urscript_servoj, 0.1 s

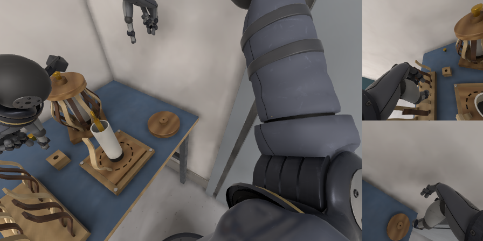R joints 129 26 -120 68 -91 102 -81, 626 -292 383, 0 0 -100, 34 -94 0, 72, tips 15 3 125, 24 90 126, 7 90 125, -10 40 66, -21 39 59. L joints 127 16 -114 109 89 -96 131, 496 91 255, 5 5 -100, -68 -73 -7, 12, tips 14 -27 124, 16 -65 126, 6 -44 74, -10 -40 66, -21 -39 59. Torso joints 658. Base. Camera 113 -49 569, 53 -42 -73, -62 -79 0
servoj([2.2600, 0.4609, -2.1014, 1.1951, -1.5875, 1.7759, -1.4212]) # right
rq_move(65) # right
set_thumb([0.015, 0.003, 0.125]) # right
set_index([0.024, 0.090, 0.126]) # right
set_middle([0.007, 0.090, 0.125]) # right
set_ring([-0.010, 0.040, 0.066]) # right
set_little([-0.021, 0.039, 0.059]) # right
servoj([2.2089, 0.2810, -1.9968, 1.9048, 1.5528, -1.6692, 2.2915]) # left
rq_move(223) # left
set_thumb([0.014, -0.027, 0.124]) # left
set_index([0.016, -0.065, 0.126]) # left
set_middle([0.006, -0.044, 0.074]) # left
set_ring([-0.010, -0.040, 0.066]) # left
set_little([-0.021, -0.039, 0.059]) # left
set_torso([0.658])
set_base([0.000, 0.000, 0.0000])

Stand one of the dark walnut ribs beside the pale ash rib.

servoj([2.2598, 0.4600, -2.1015, 1.1947, -1.5879, 1.7761, -1.4207]) # right
set_thumb([0.015, 0.004, 0.125]) # right
set_little([-0.021, 0.038, 0.059]) # right
servoj([2.2245, 0.4340, -1.9938, 2.0409, 1.4022, -1.5396, 2.0590]) # left
rq_move(224) # left
set_thumb([0.015, -0.028, 0.124]) # left
set_index([0.016, -0.066, 0.126]) # left
set_middle([0.006, -0.044, 0.073]) # left
set_ring([-0.010, -0.041, 0.065]) # left
set_base([0.000, 0.000, -0.0001])
